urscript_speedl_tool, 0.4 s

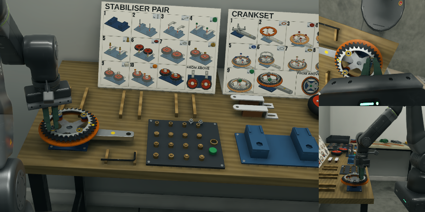R -258 657 830, 0 100 0, -93 0 -38, 9. Base. Camera 737, 3 57 82, 100 -5 0

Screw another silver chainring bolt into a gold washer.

speedl(in_tool([0.000, 0.000, 0.000, 0.00, -0.01, 0.01]), a=5)
rq_move(212)
set_base([0.000, 0.000, 0.000])
